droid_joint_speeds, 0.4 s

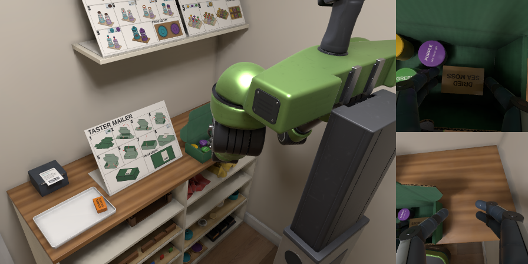R joints 27 29 77 53 -102 54, 692 -382 1013, 57 10 -82, 18 -98 0, 49, tips 0 -34 146, 12 33 147, -12 33 146. L joints -40 40 41 17 -39 123, 642 -224 887, 37 7 -93, 19 -98 0, 86, tips 0 52 145, 12 -49 147, -12 -53 147. Torso joints 701. Base. Camera -342 670 1845, 65 -51 -56, -58 -81 6

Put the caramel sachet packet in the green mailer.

[0.00, 0.00, 0.01, 0.00, 0.00, 0.00, 0.60, 0.000, 0.000, 0.000, 0.000, 0.000, 0.000, 0.000, 0.000, 0.000, 0.06, -0.34, 1.07, -0.15, -0.72, 0.24, 0.33, 0.000, -0.006, 0.000, 0.000, 0.000, 0.000, 0.000, 0.016, 0.001, 0.000, 0.000, 0.000, 0.000]
